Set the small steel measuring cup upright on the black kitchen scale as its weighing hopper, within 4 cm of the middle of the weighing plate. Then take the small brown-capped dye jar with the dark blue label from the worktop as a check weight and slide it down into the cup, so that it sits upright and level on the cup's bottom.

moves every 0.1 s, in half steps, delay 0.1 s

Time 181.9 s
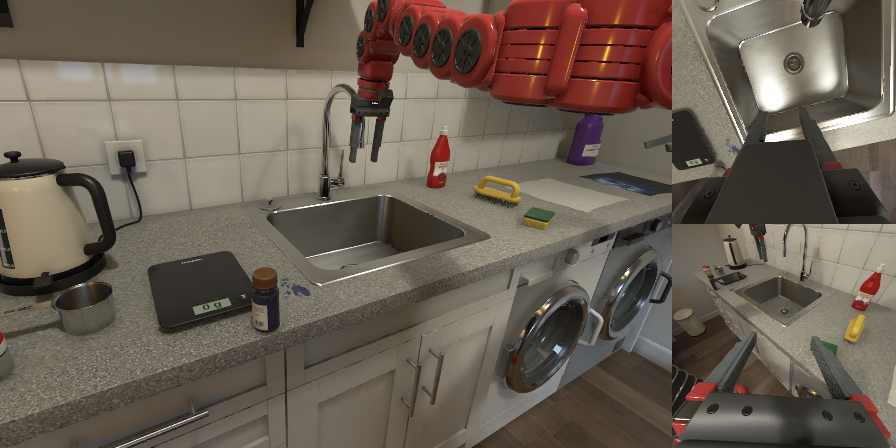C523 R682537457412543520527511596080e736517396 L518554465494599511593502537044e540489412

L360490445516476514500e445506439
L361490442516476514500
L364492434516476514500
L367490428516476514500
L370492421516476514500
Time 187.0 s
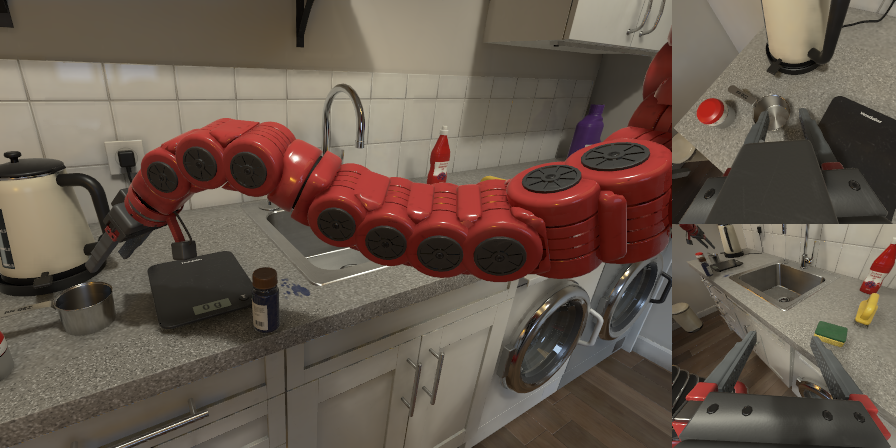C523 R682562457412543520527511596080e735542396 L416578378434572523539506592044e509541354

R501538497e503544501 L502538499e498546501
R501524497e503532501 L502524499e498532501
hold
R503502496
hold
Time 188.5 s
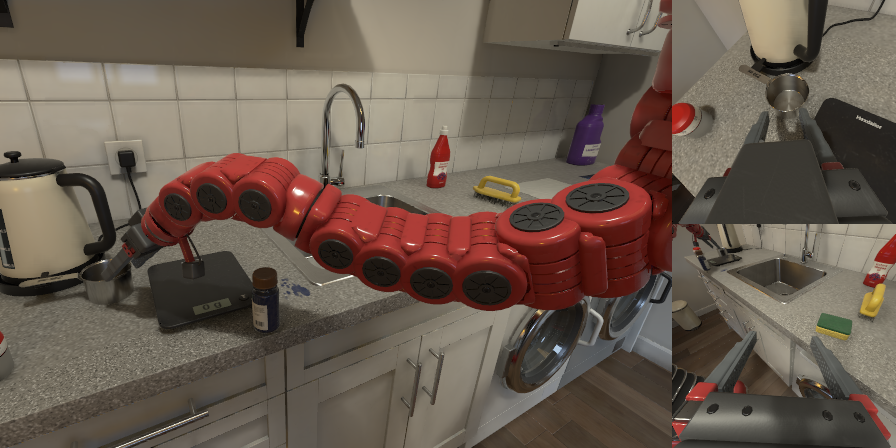C523 R682570457412543520527511596080e736550396 L415587389431567528541505591044e510552358

L457534568507508517500
L454536545505506513500e459462512
L459532526504504507460e461456520
L471522509502500504460e471468527
L481510503503498501460
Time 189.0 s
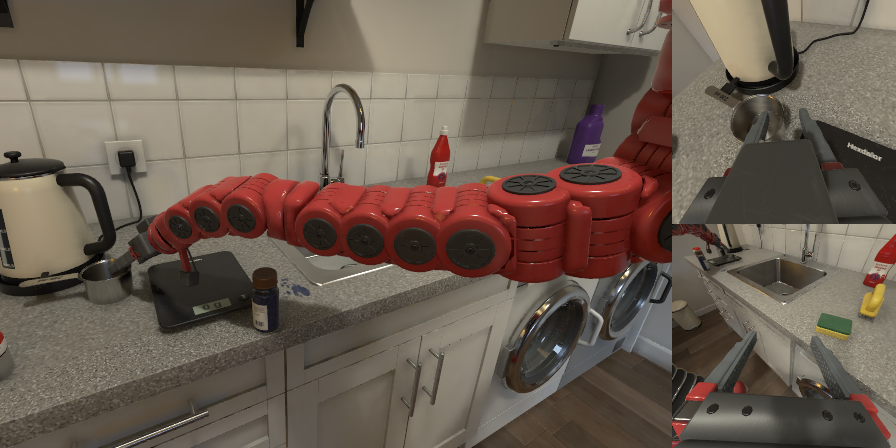C523 R682570457412543520527511596080e736550396 L407594403426558535546506588044e504547363

L490500498501498502460
hold
L500498496
hold
hold
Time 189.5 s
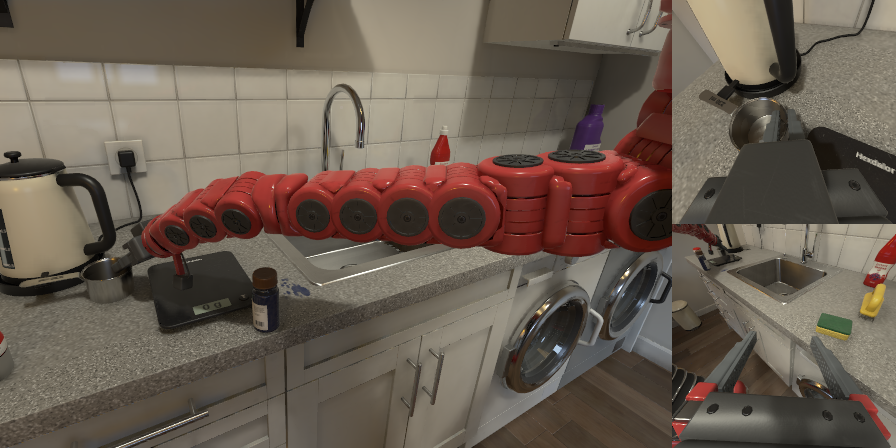C523 R682570457412543520527511596080e735550396 L405595404426558534546506589009e502544365

hold
L501502497
hold
hold
hold
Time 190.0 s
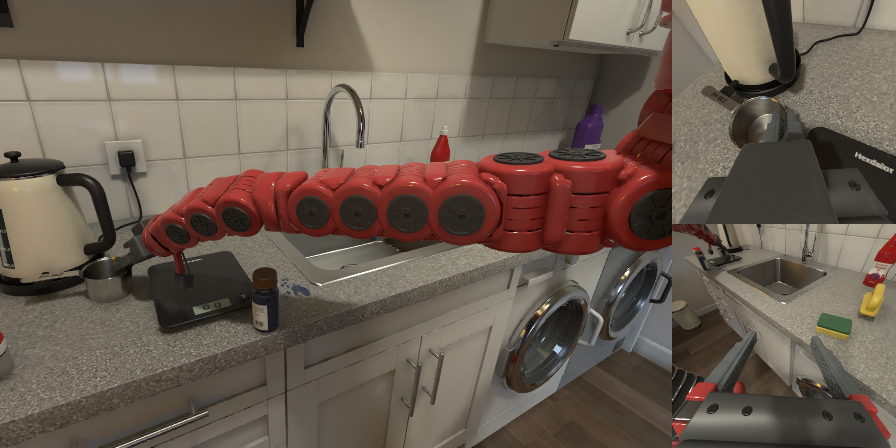C523 R683570457412543520527511596080e735550396 L405595404426558534546506589008e502543366

L501502497503500501500
hold
Le504522503
Le505528506
L501498497
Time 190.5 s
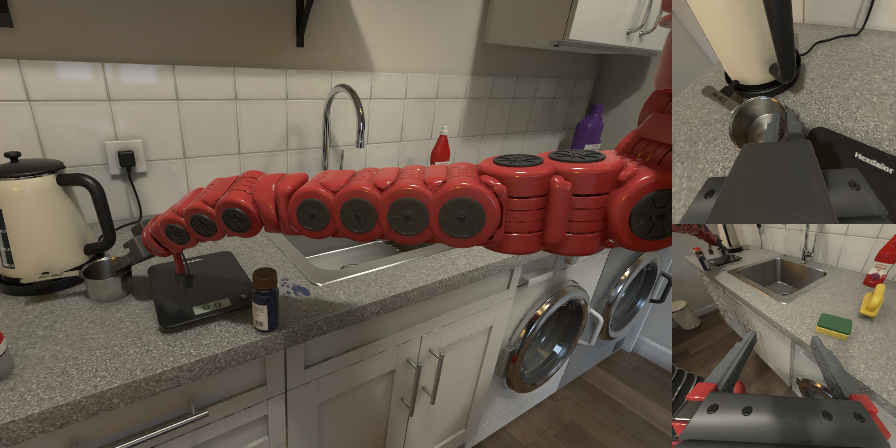C523 R682570457412543520527511596080e735550396 L405594404426558534546506589008e502544366

L501488497
L504470498e515524510
L513448502500498500500e522524516
L527432504499496498500e526524520
L549438508499494498500e540534524
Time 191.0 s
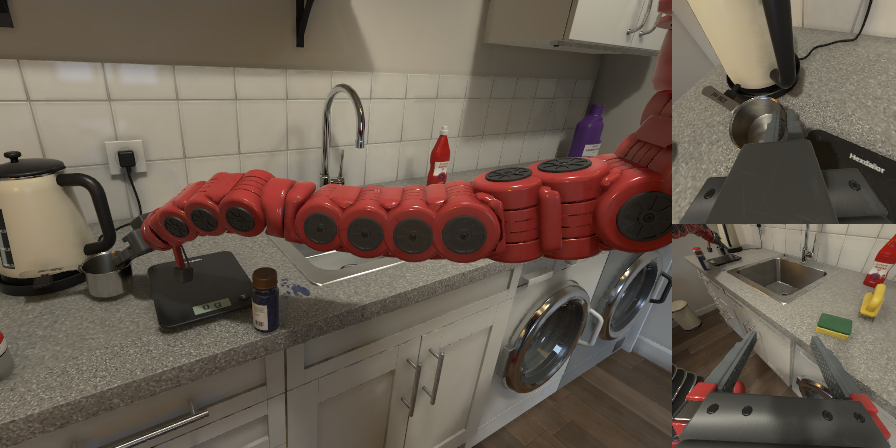C523 R682570457412543520527511596080e735550396 L405590404426558534546505589008e504549367

L572452512499494498500
L593472519498492496500
L612484524495492496500
L623492528497492495500
L625504527497492495500
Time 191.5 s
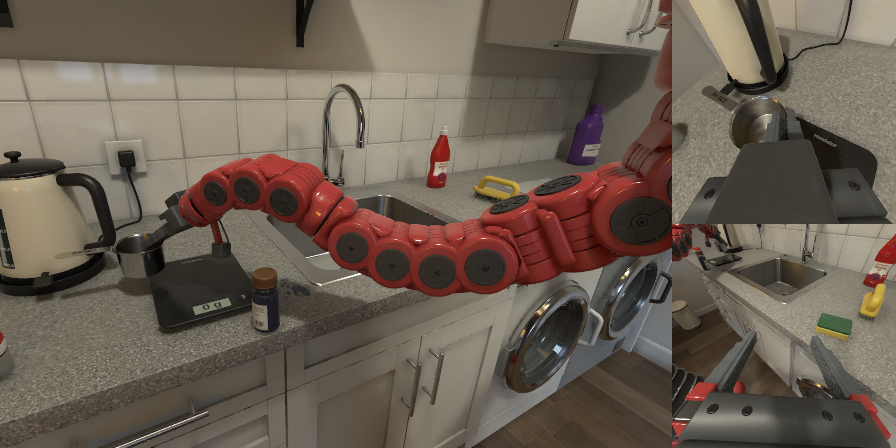C523 R682570457412543520527511596080e735550396 L422583408426560530541506591008e515559371

L614514524497492495500
L584524517
L552528509498496496500
L524520503
hold
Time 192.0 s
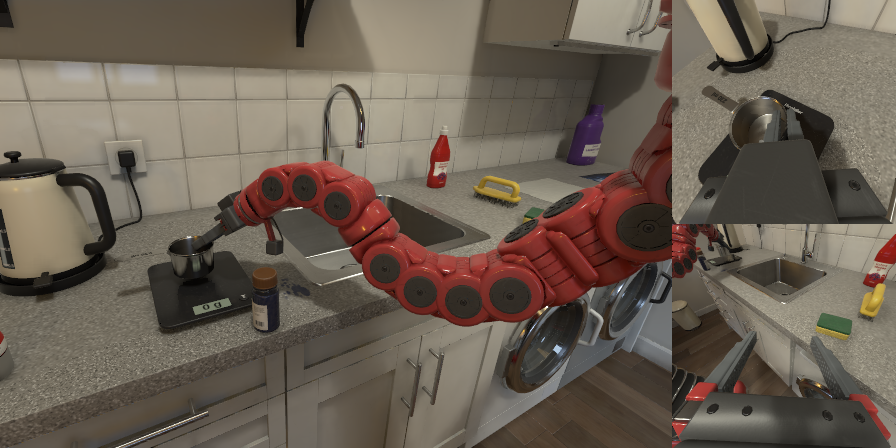C523 R682570457412543520527511596080e735550396 L440586412426562526538506592008e528569374

L504502498
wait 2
L501498497
L501504497
L501508497
L503512496
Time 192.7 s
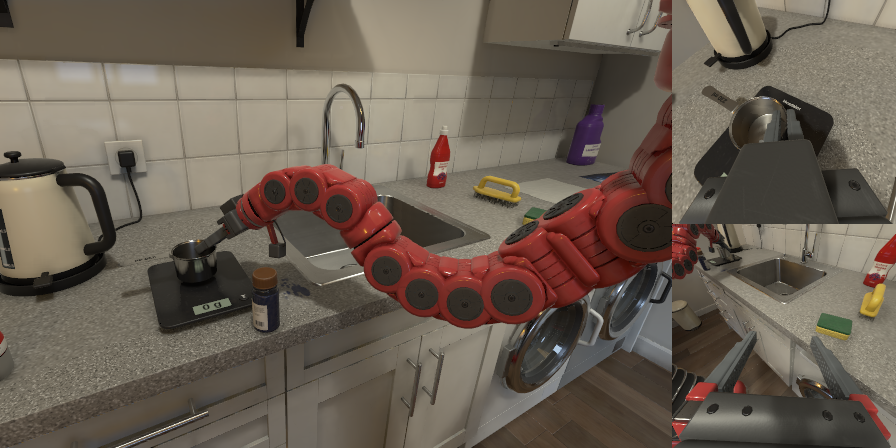C523 R682570457412543520527511596080e735550396 L441588412426563526537506593008e529570374

L503514496
L501510497
L501506497501500502526
hold
hold
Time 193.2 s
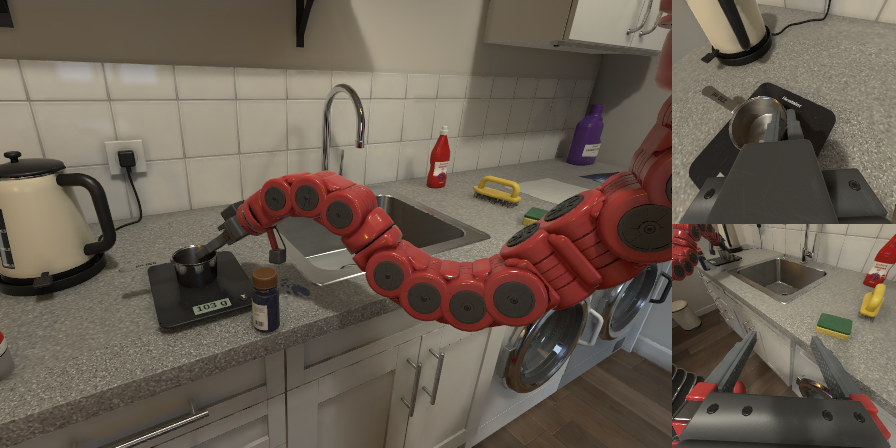C523 R682570457412543520527511596080e735550396 L441591412426562526537506593008e529572374

hold
hold
hold
hold
hold
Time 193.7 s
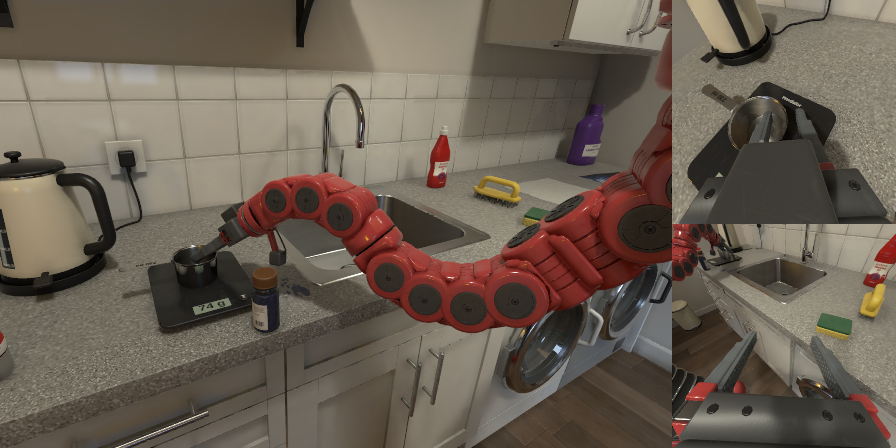C523 R682570457412543520527511596080e735550396 L441591412426562526537506593034e530573374

L511486494
L522472491502500499540
L545450478502500499540
L565432466500502500540
L582428446499512498530
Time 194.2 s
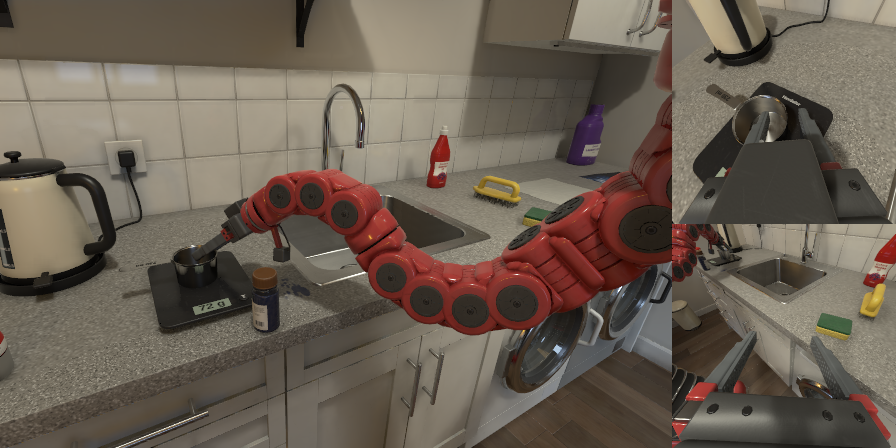C523 R682570457412543520527511596080e735550396 L444588411426562526537506593050e531572373

L592438426499524494500
L594452408500534491500
L592464395500540491500e504488367
L591472389500542491500e502486345
L592478386500542491500e503478322
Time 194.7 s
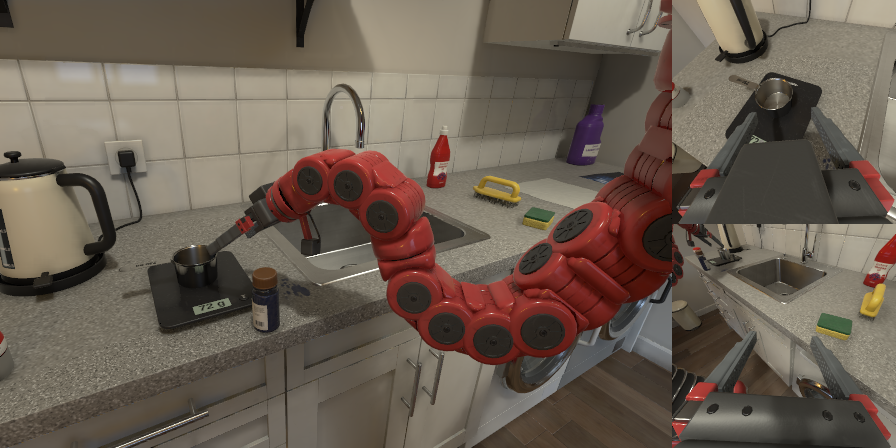C523 R682570457412543520527511596080e735550396 L461576397432564537551504586080e534570357

L593480385499542489500e509472315
L592484391499540489500e517468322
L576498408500534491500e524476352
L555512433501526493500e528488390
L527526465e525498432
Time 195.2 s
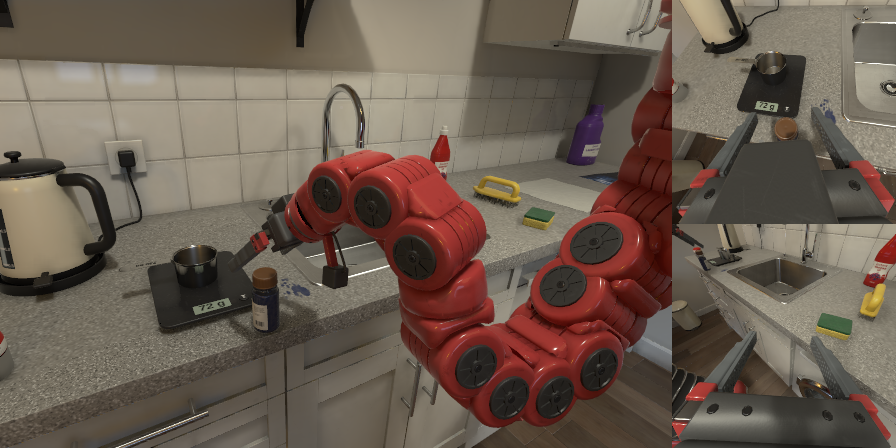C523 R682570457412543520527511596080e736550396 L477572377446567552570502571080e537566323

L508532489e519502463
L497524504e511500483
hold
hold
hold
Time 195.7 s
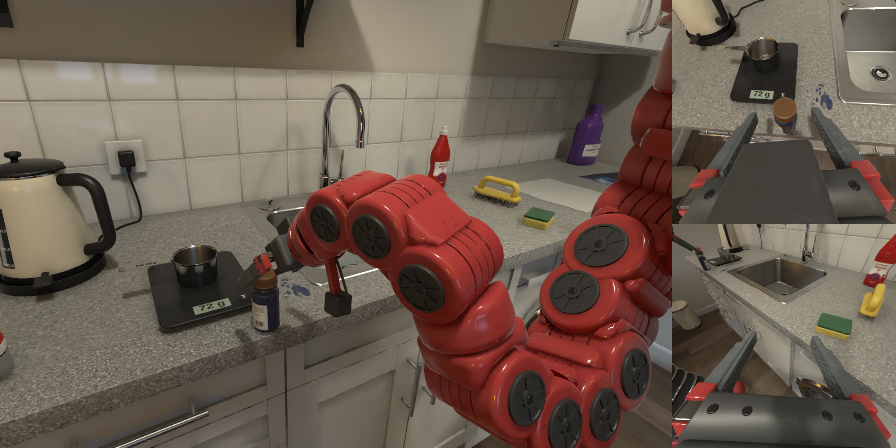C523 R682570457412543520527511596080e736550396 L481577372453568556577500564080e541566313

hold
L494510505e500500500
L486522516e501498502
L478536527
L474542532500500500460
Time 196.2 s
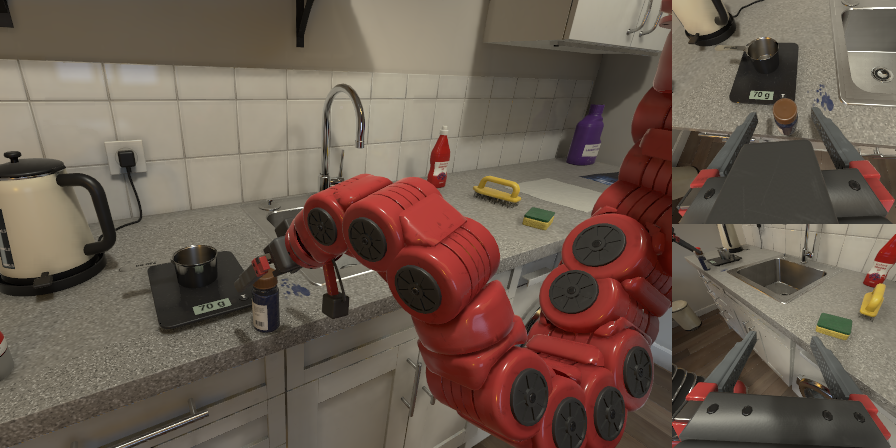C523 R682570457412543520527511596080e736550396 L480579373453568556577500564080e541566313

L478536527500500500460
L484526517498500501460
L490510507498500501460
L496502502500500500460
L499498498500500500460
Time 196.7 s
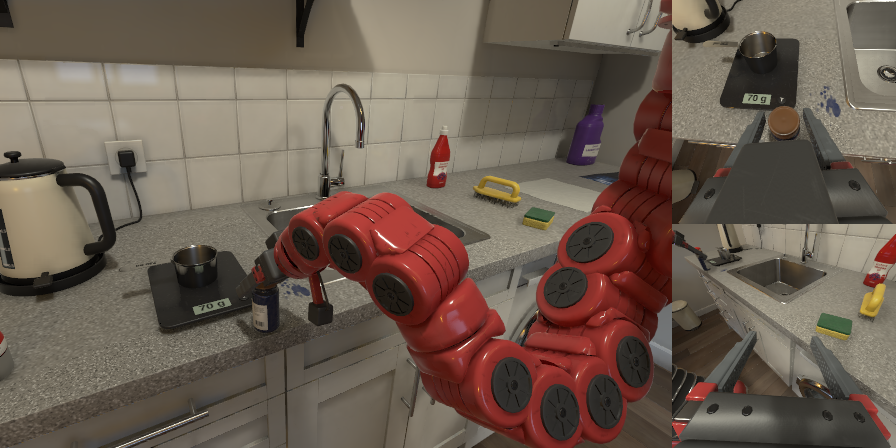C523 R682570457412543520527511596080e736550396 L476586379453568556577500564048e540568317

L502498499500500500490
L501498497500500500490
L501498497500500500490
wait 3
L499482498
L499462498
L496426500501496502500e474446493
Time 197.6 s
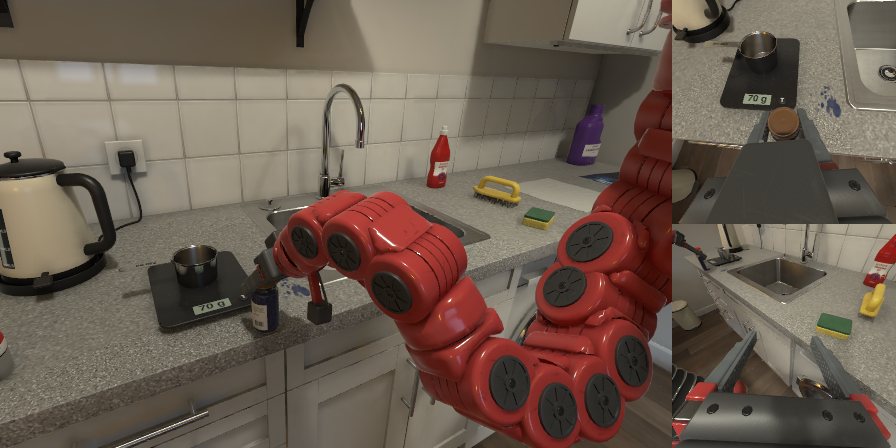C523 R682570457412543520527511596080e736550396 L476585379454569556577500564038e540568317

L491398505500492500500e469410485
Re499500498 L469388519500486500500e456392507
Re499500498 L443392537502482499500e443398541
L415422558502478499500
L395452571501476502500
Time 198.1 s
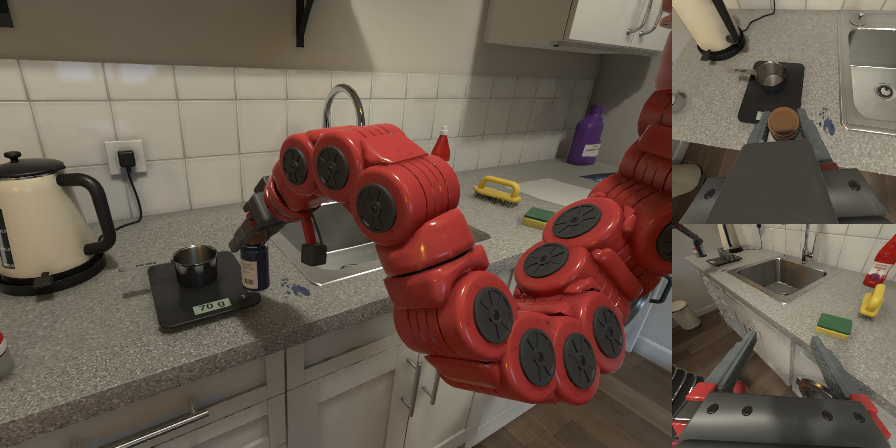C523 R682570457412543520527511596080e736550396 L470566382450569553572499569038e532552318

L385476581501476502500
L380490581499474503500
L383500578498476501500
L391506573498478501500
L417514557
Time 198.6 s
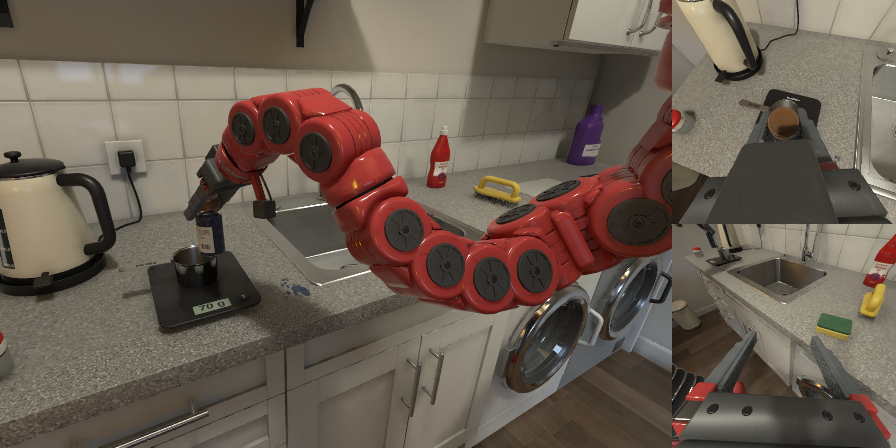C523 R682570457412543520527511596080e736550396 L446562398443569545561498580038e520545344

L448524539498490501500
L474520518
hold
hold
hold
